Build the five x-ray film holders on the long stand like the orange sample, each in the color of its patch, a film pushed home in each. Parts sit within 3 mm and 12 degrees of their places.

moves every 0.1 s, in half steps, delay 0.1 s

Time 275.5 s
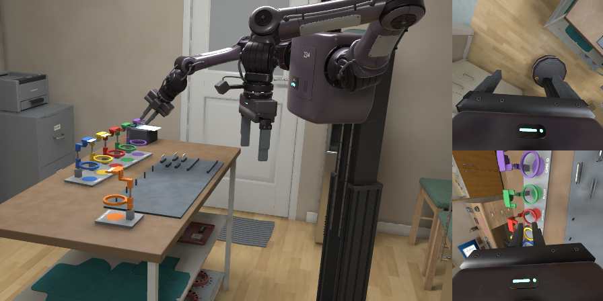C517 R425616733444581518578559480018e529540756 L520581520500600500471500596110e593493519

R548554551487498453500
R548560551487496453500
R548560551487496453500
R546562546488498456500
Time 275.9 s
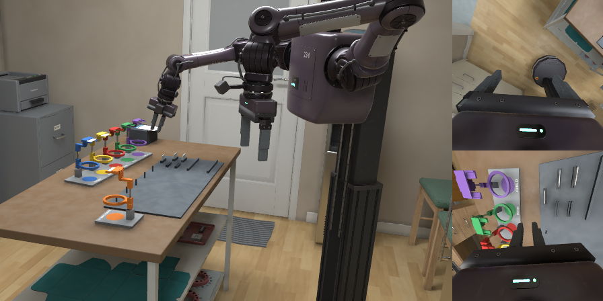C517 R434627743472595509593530477018e524542753 L520581520500600500471500596110e593493519

R536566536489498464500e437522449
R527566526493498477500
R514552515498500489500
R507540505
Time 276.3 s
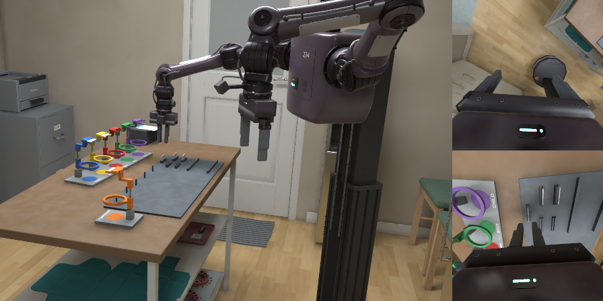C517 R442644751500600500597500478018e512547744 L519581520500600500471500596110e593493519

R504518499
hold
hold
hold
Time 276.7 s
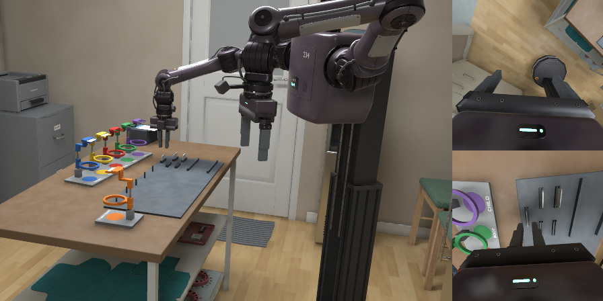C517 R442648752500600500597500477018e510549741 L520581520500600500471500596110e593493519

hold
R501498498
R501498496
hold
hold
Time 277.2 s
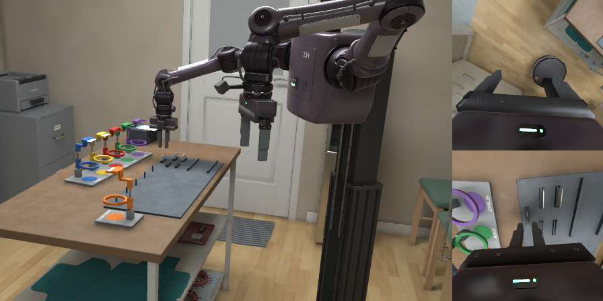C517 R442648751500600500597500477018e510549741 L520581520500600500471500596110e593493519

R503516499
R503534499
R502536501
R502530501
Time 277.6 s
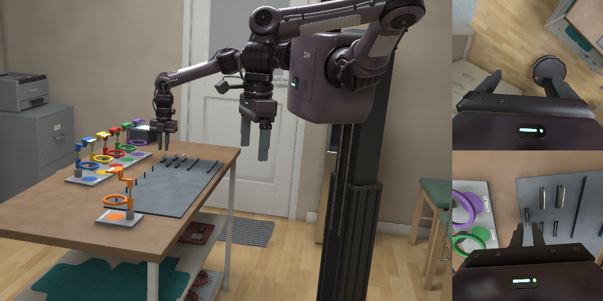C517 R442652751500600500597500477018e509552739 L520581520500600500471500596110e593493519

R504526499
R504520499502500501500
R504510499
hold
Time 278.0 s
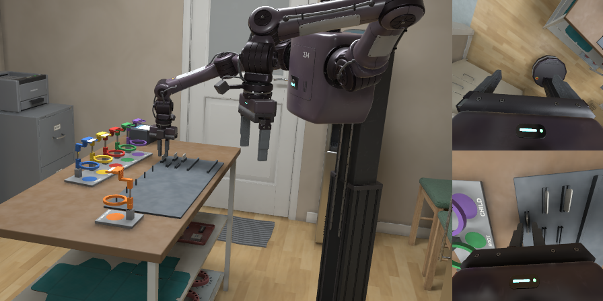C517 R442658752500600500597500477018e507555736 L520581520500600500471500596110e593493519

R503498499
R503498497500500500482
hold
R503496499
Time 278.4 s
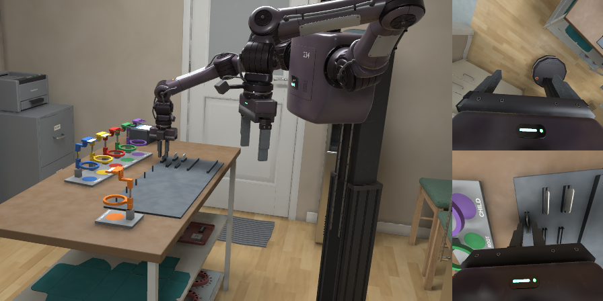C517 R442659751500600500597500477018e507555736 L520581520500600500471500596110e593493519

hold
hold
hold
hold
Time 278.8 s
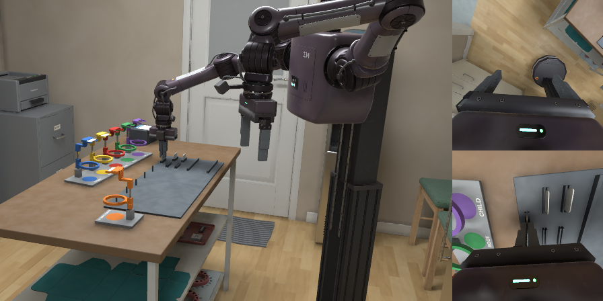C517 R442659751500600500597500477002e507555736 L520581520500600500471500596110e593493519

hold
R504472499
R503446499499500502500
R498426495503500510500
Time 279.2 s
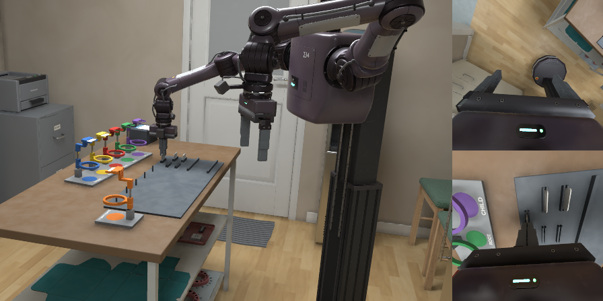C517 R442655752500600500597500477001e507554737 L519581520500600500471500596110e593493519

R492416487506502519500
R485416478508502530500
R474420470511502540500
R471420467514502545500
